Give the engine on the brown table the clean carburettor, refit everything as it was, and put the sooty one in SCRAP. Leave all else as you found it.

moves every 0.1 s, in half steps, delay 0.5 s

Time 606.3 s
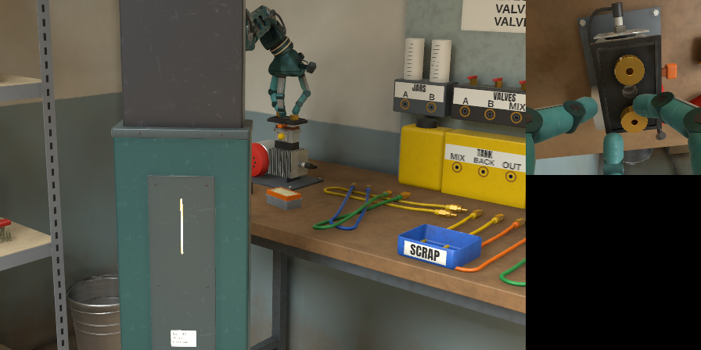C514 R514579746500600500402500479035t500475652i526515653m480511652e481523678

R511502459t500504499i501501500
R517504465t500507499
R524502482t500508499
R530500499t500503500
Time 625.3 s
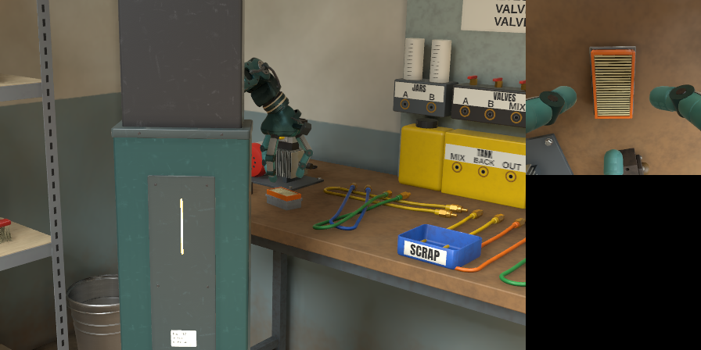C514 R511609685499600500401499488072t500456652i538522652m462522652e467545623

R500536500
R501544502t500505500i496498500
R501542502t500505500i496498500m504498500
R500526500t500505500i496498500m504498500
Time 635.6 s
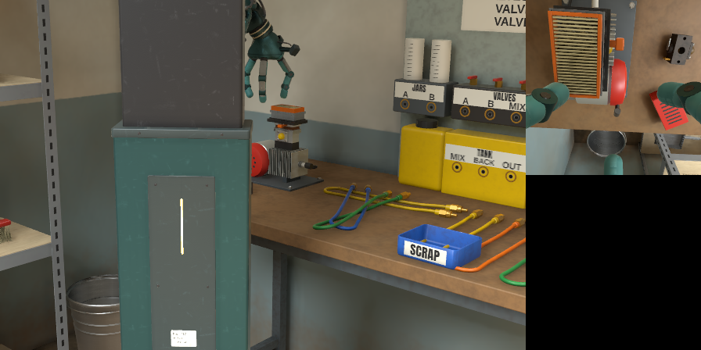C514 R498568739500600500409500459086t500449652i544526653m456526653e473531670

R427578485501476502500
R442592487501478502500
R456598491501478502500
R469602495501482502500
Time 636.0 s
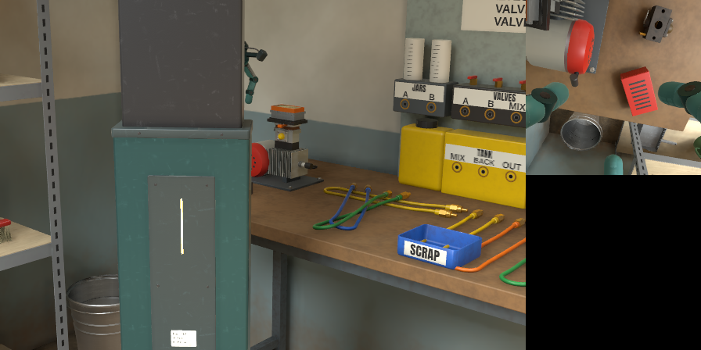C514 R476573735500600499416500445087t500449652i545526653m455526653e465535663

R482600497500486500500
R490580499500492500500
R497556499501496502500
R500528500
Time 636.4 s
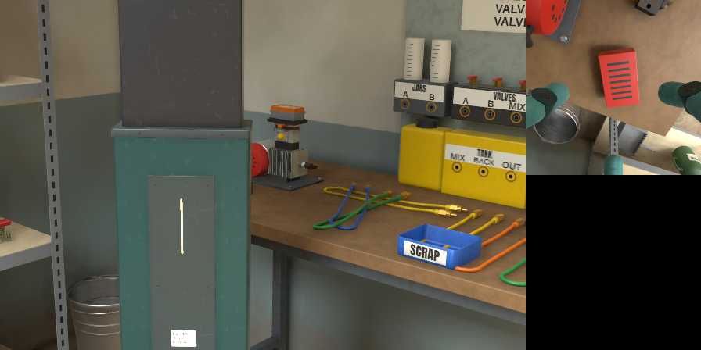C514 R460589731501600500427500432087t500449652i545526653m455526653e460538655

hold
R500500500
hold
R500502500t500503500i498499500m502499500
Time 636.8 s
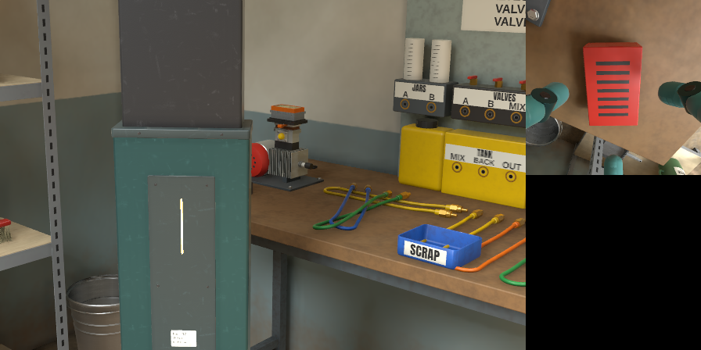C514 R455609730500600499435499424087t500449652i545526653m455526653e459538655

R503516501t500505500i496498500m504498500
R504530500t500505500
R503540498t500505500i496498500m504497500
R502538499t500505500i496497500m504497500
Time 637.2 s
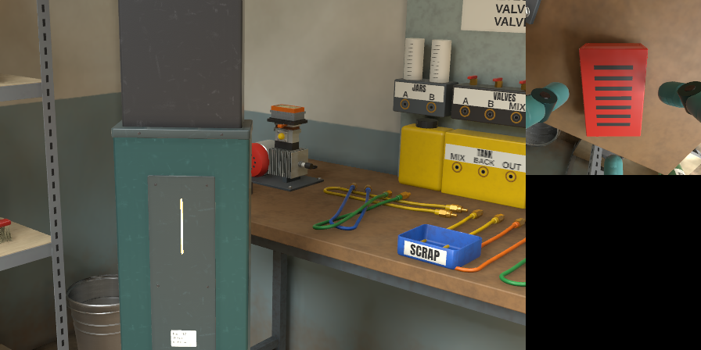C514 R455612730500600500435500424087t500449652i545526653m455526653e459538655

R500524500t500505500i495497500m504497500
Rt500505500i495497500m505497500
Rt500505500i495497500m505497500
Rt500505500i495497500m505497500
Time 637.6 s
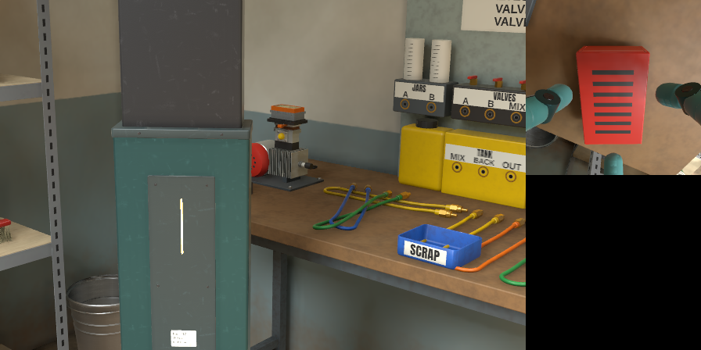C514 R456616730500600499435499424080t500453652i542524653m458524653e459538656

Rt500504499i493496498m506497498
Rt500514496i482489494m518490494
Rt500523492i471483488m528484488
Rt500525491i469482486m530483487
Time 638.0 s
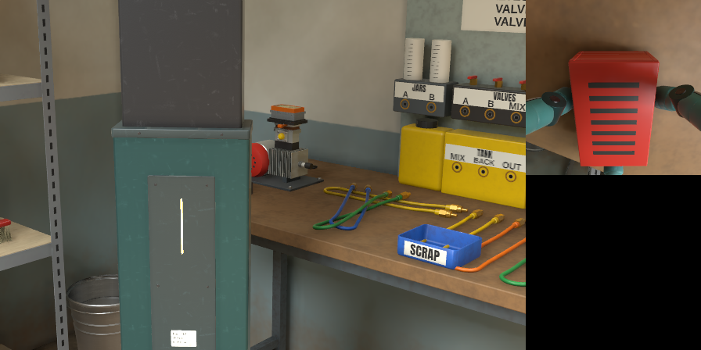C514 R456621730500600500435499424069t500458652i537522653m463522653e459537658

hold
Rm528484488
hold
hold
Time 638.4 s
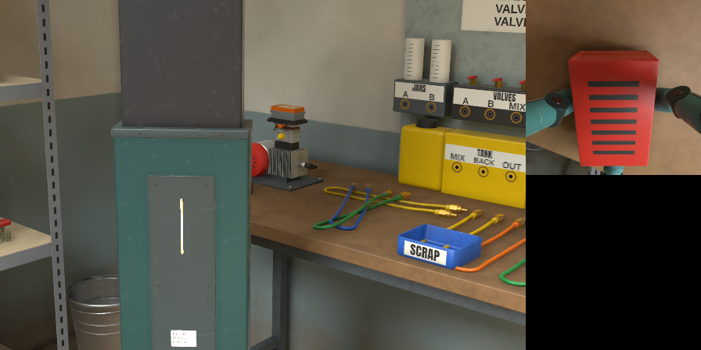C514 R456621730500600500435500424064t500460652i535520652m466520652e459537658

R500488500
R500472500
R500444500
R502420499500504500500
R507400500500510500500
R515392503500516500500
R526390506500520500500
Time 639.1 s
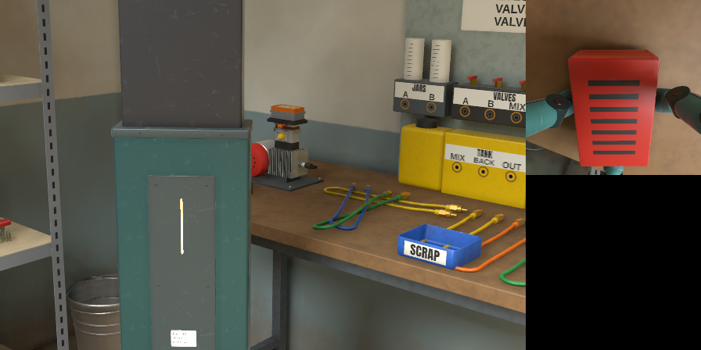C514 R456621730500600500435500424062t500461652i535520652m467519651e459537657

R535392508499522498500
R550398511497522499500
R565406513497522499500
R581418516498522501500
